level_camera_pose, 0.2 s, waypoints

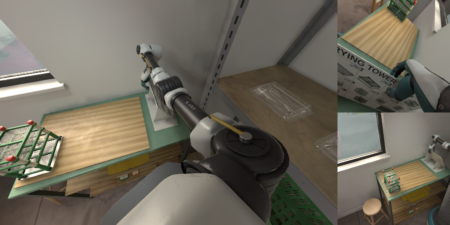R -121 501 628, 26 96 8, -93 27 -23, 36, tips 15 22 124, 23 72 125, 6 73 125, -10 40 66, -21 39 59. Base. Head -40 52. Camera 751, 0 79 62, 100 0 0
R470625407526596508407527477036t500500500i500500500m500500500r500500500l500500500 B500500500 E500500

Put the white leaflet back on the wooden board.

R470625407526596508407527476028t500504501i500495500m500495500l501499499
